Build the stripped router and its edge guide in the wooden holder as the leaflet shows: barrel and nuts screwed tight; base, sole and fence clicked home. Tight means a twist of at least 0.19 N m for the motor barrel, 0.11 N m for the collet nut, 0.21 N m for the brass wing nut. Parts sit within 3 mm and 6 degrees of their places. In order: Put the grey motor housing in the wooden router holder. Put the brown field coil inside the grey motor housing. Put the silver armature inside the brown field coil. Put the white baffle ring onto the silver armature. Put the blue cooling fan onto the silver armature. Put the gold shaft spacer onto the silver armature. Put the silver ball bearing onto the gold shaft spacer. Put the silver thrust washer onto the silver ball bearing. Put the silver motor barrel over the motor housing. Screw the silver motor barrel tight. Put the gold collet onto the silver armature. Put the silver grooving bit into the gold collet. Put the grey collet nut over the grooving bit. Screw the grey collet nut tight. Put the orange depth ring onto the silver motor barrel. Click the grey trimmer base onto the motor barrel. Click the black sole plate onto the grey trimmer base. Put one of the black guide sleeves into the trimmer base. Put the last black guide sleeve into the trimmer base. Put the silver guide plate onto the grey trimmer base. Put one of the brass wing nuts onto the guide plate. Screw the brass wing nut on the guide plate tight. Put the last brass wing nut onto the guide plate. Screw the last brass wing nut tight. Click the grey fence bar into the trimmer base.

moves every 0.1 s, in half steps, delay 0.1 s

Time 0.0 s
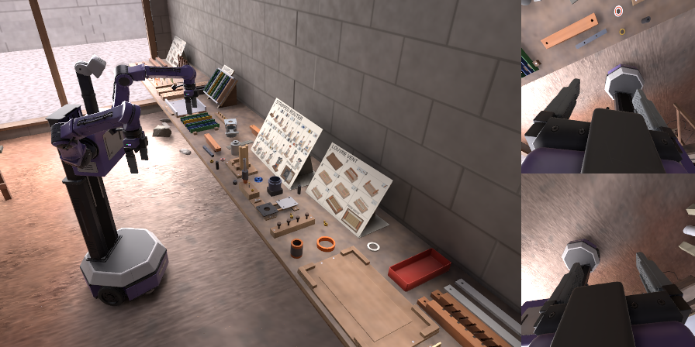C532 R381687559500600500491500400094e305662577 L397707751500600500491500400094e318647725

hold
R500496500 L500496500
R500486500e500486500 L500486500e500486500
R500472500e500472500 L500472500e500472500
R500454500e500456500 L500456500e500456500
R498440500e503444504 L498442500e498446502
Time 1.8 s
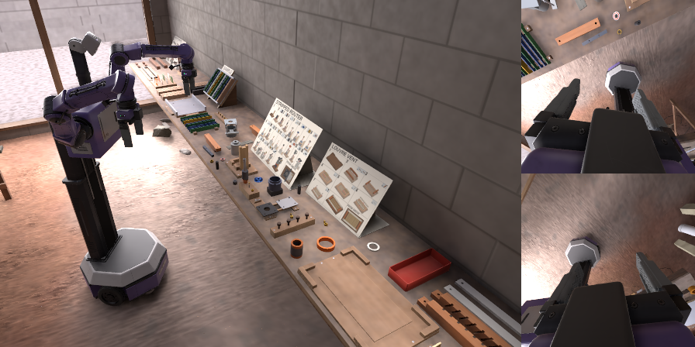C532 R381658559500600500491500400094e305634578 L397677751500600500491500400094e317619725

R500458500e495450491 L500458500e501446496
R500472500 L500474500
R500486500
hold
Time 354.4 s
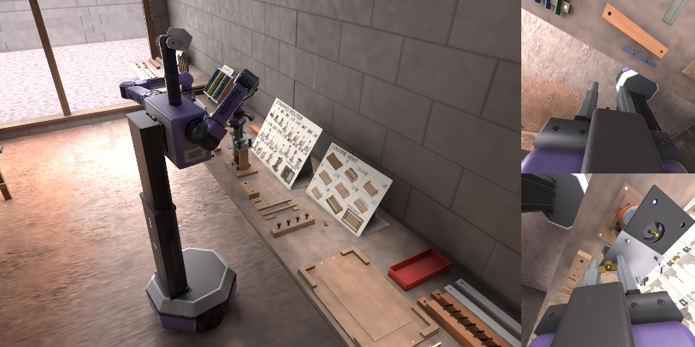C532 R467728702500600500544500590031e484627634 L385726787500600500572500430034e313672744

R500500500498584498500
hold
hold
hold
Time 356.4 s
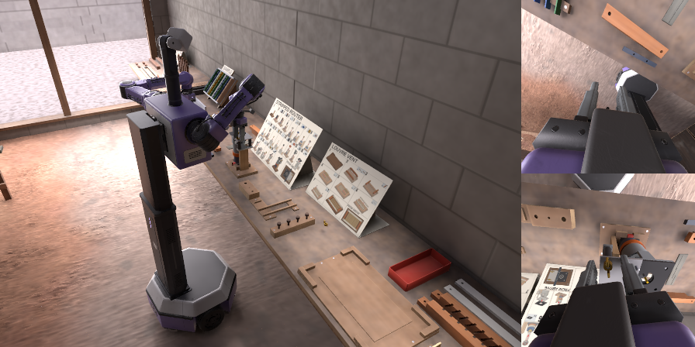C532 R467729702500600499423501564043e490632633 L385726787500600500572500430034e313672744

R500500500500348502500e516514496
R500500498500348502500
R500500498500350502500
R500500498500350502500
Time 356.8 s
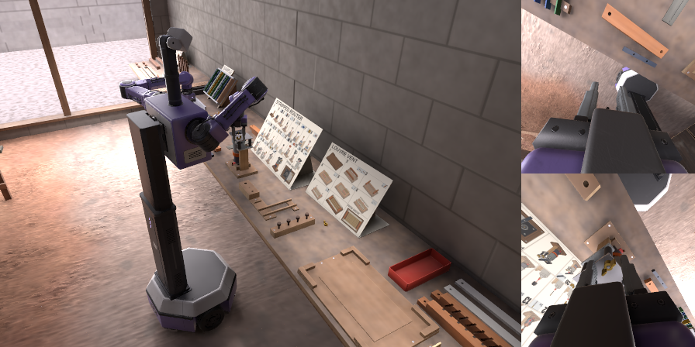C532 R467728702500600499401500487043e492635632 L385726787500600500572500430034e313672744

R500500500500350500500
R502500500500350500500e508510499
R500500500500350500500
R500500500498350500500
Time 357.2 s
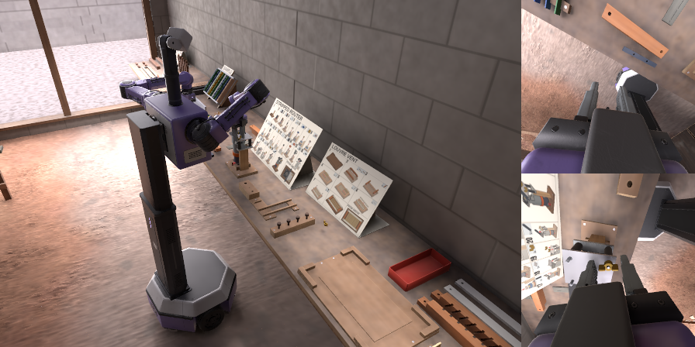C532 R467729702500600500433500425043e495637632 L385726787500600500572500430034e313672744

R500500500498348500500
R500500500498350502500
R500500500500362502500
R500500500500380502500e504504499
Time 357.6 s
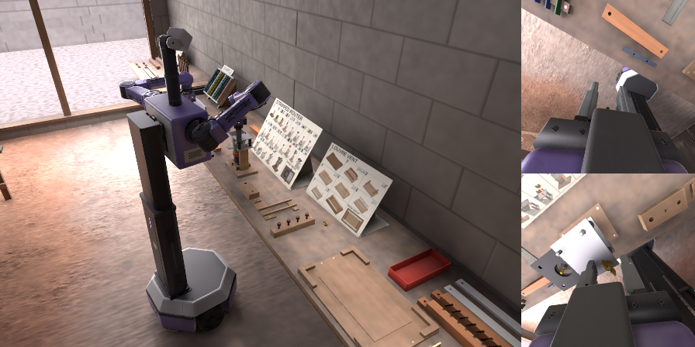C532 R467729702500600499519499402043e496639631 L385726787500600500572500430034e313672744

R500500498500416500500
hold
hold
hold
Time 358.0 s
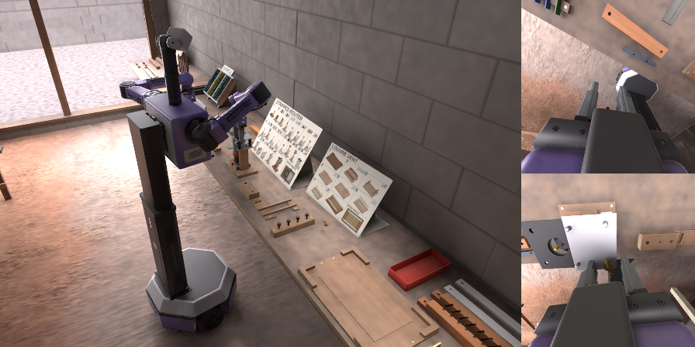C532 R467729702500600500560499420043e496640631 L385726787500600500572500430034e313672744

hold
hold
R502500500500500500460
R500498500500500500460
R500500500500500500475
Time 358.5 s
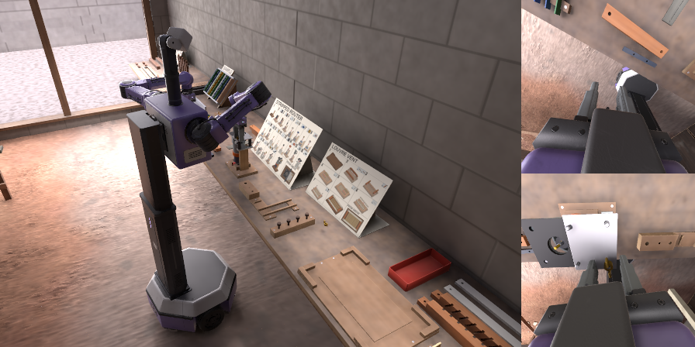C532 R467729702500600499561499421025e496639631 L385726787500600500572500430034e313672744

R500500500500506500500
R500500500500534500500
R500500500500568500500
R500500500500604500500
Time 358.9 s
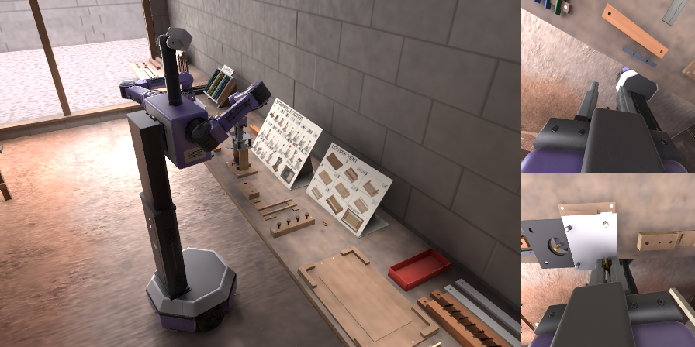C532 R467729702500600499557499418014e496640631 L385726787500600500572500430034e313672744

R500500500500628500500
R500500500500642500500e492490501
R500500500500648498500
R500500500500650498500
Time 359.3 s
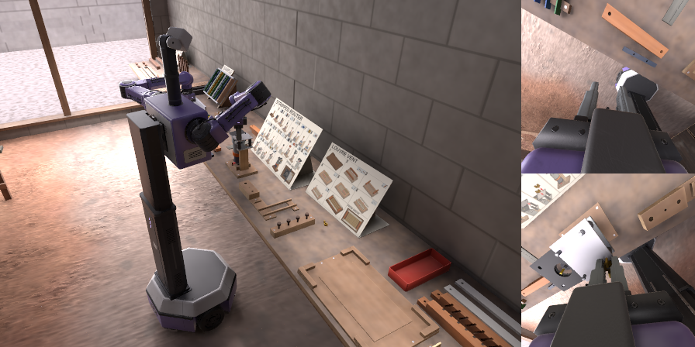C532 R467729702500600499499499400014e496639631 L385726787500600500572500430034e313672744

R500500500500650498500
R500500500500650498500e488486502
R500500500500650498500
R500500500500652498500
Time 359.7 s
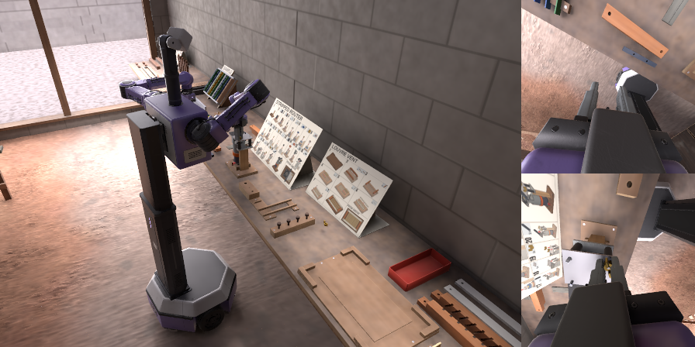C532 R467729702500600499427499432014e495637632 L385726787500600500572500430034e313672744

R500500500500652498500
R500500500500652498500e484482504
R500500500500650498500
R500500500500650498500
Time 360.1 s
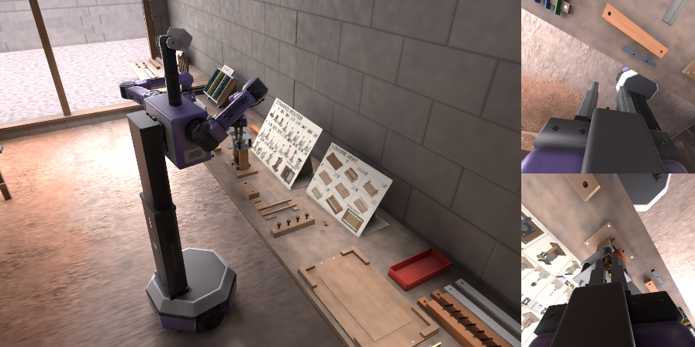C532 R467729702499600499400499498014e493635632 L385726787500600500572500430034e313672744

R500500500500650498500e478480505
R500500500500650498500
R500500500500650498500
R500500500500650498500
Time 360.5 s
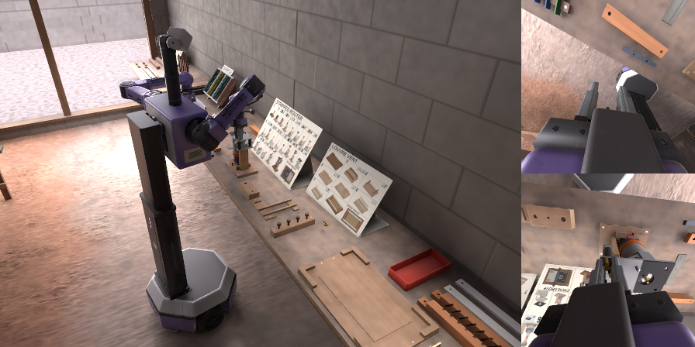C532 R467729702499600500438500578014e490632633 L385726787500600500572500430034e313672744

R500500500500652498500e469476508
R500500500498652498500
R500500500498650498500
R500500500498638498500
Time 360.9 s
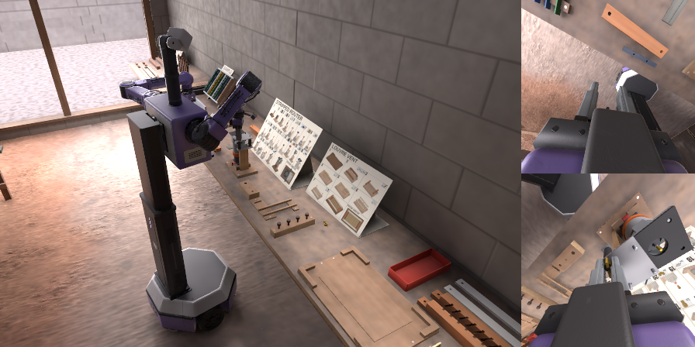C532 R467729702500600500504500600014e486629634 L385726787500600500572500430034e313672744

R500500500500620498500
R502500500500584500500
hold
R502500500500520500500
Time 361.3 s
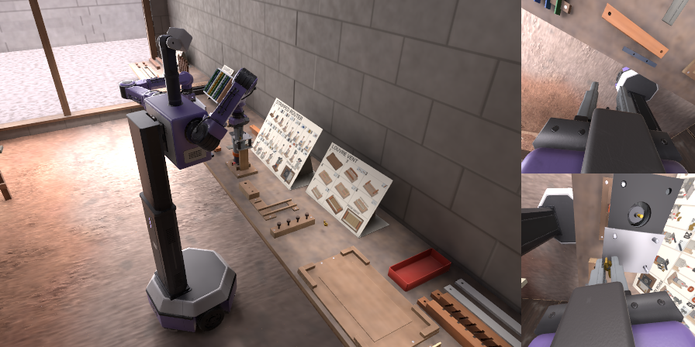C532 R467729702500600499574500568014e482626635 L385726787500600500572500430034e313672744

hold
hold
hold
R500500500500500500529
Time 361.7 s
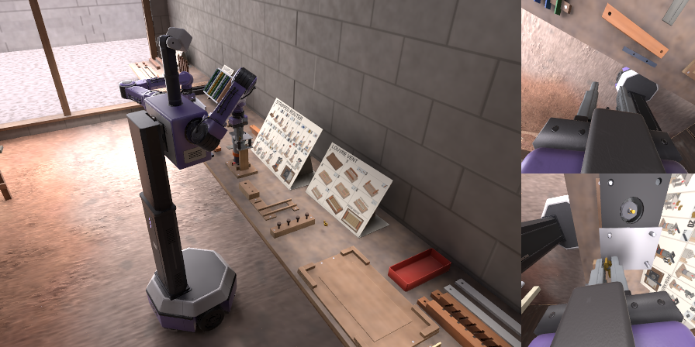C532 R467729702500600499579500561014e481626635 L385726787500600500572500430034e313672744

R500500500500494500500e494496503
R500500500500466500500
R500500500500432500500
R500500500500396500500
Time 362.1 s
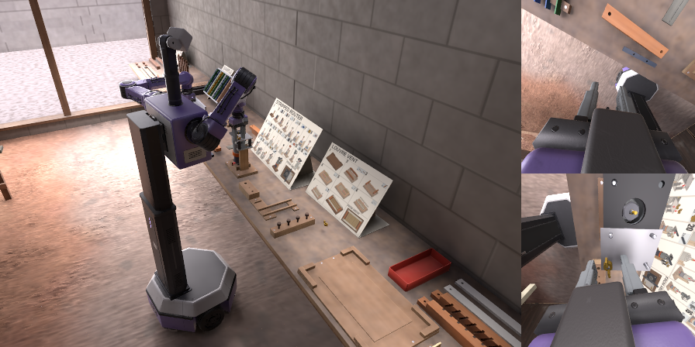C532 R467729702500600499577500564043e481626635 L385726787500600500572500430034e313672744

R500500500500372500500
R500500500500358500500
R502500500500352500500e525520494
R500500500500350500500
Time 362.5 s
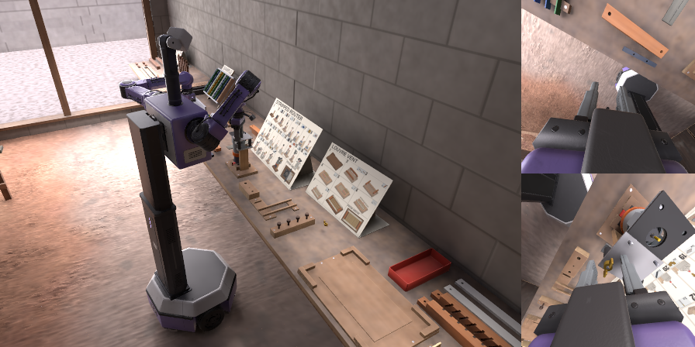C532 R467729702500600499515501599043e486629634 L385726787500600500572500430034e313672744

R500500500500350502500
R500500500500350502500
R500500500500350502500
R502500500500350500500e516516496
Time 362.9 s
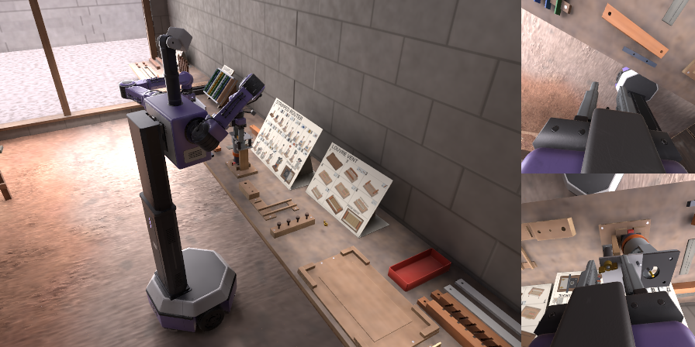C532 R467729702500600500438500578043e490632633 L385726787500600500572500430034e313672744

R500500498500350500500
R500500500500350500500
R500500500500350500500
R500500500500350502500e512512498
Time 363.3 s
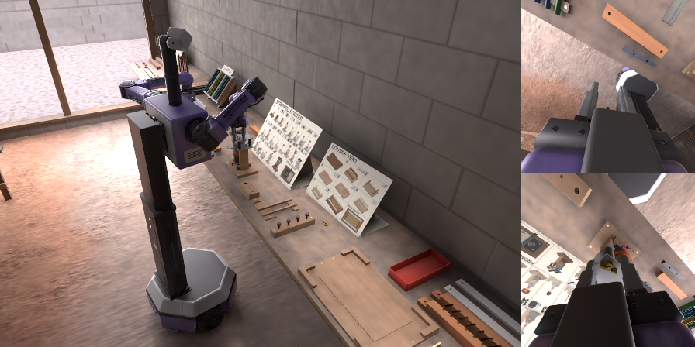C532 R467729702500600499400500508043e492635632 L385726787500600500572500430034e313672744

R500500500498350502500
R500500498498350500500
R500500500500348500500
R500500500500348502500
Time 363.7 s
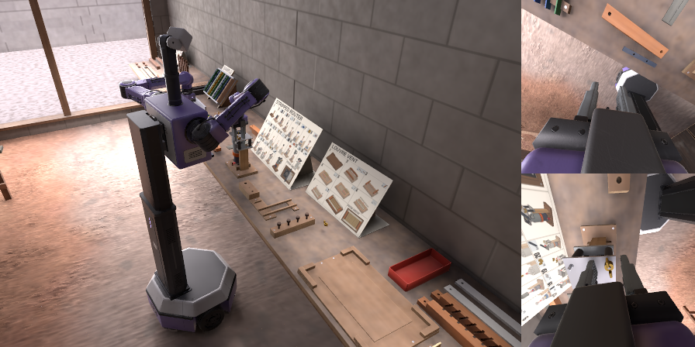C532 R467729702500600499426500433043e494637632 L385726787500600500572500430034e313672744

R502498500500348502500
R502500498500350502500e506508497
R500500500500352500500
R498500500500362500500
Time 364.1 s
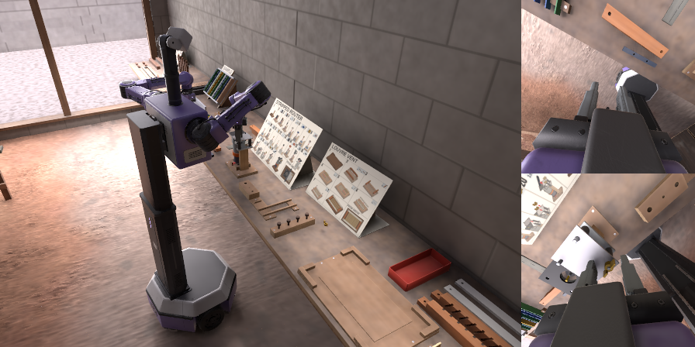C532 R468729702500600500489500401043e496639631 L385726787500600500572500430034e313672744

R498498500500380500500
R500500500498416500500
hold
hold
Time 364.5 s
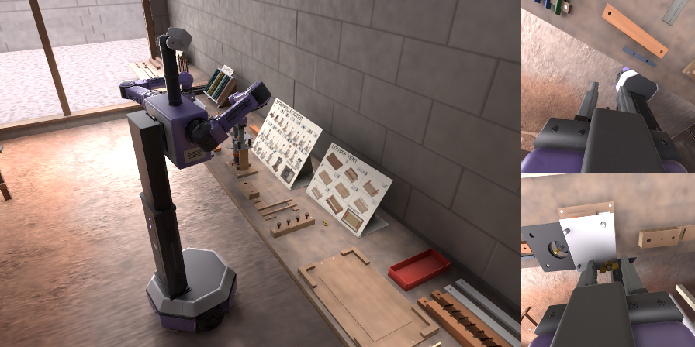C532 R467729702500600499557499418043e497640631 L385726787500600500572500430034e313672744

R500500500500494500500
hold
hold
R500500498500500500460
R500500498500500500460
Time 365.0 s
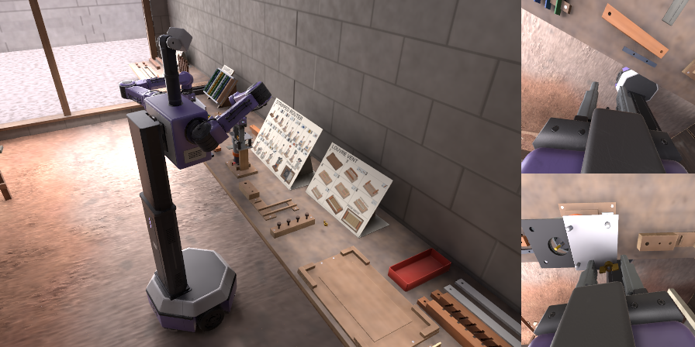C532 R467729702500600499561499421043e497640631 L385726787500600500572500430034e313672744

R500500498500500500466
R500500500500506500500
R500500500500534500500
R500500500500568500500
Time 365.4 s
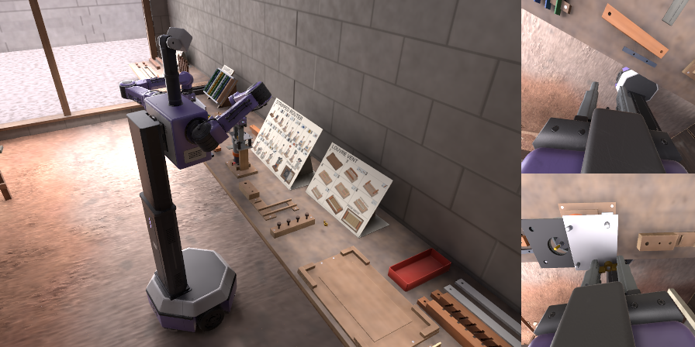C532 R467729702500600499561499420031e497640631 L385726787500600500572500430034e313672744

R500500500500604500500
R500500500500628500500e492490501
R500500500500642498500
R500500500500648498500
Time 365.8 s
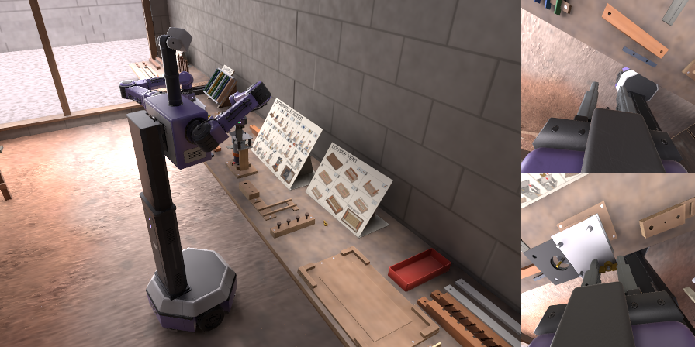C532 R467729702500600499519499402031e496640631 L385726787500600500572500430034e313672744

R500500500500650498500
R500500500500650498500
R500500500500650498500e488486504
R500500500500650498500
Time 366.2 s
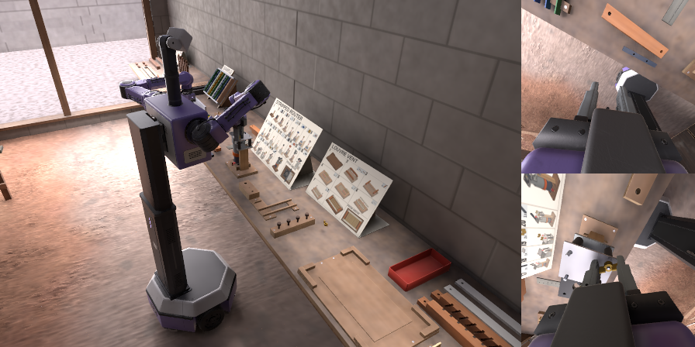C532 R467729702500600499450499413031e495638632 L385726787500600500572500430034e313672744

R500500502500652498500
R500500502500652498500
R502500502500652498500e483482506
R502500502499650496500
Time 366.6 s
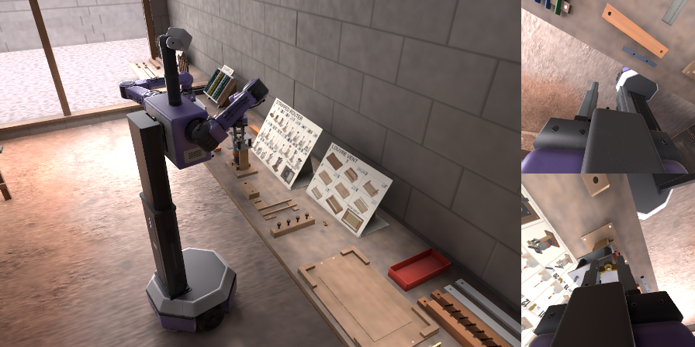C532 R467729702499600499401499487031e494636632 L385726787500600500572500430034e313672744

R502500502499650496500
R500500502499650496500
R502500500500650498500
R502500500500650498500e475478508
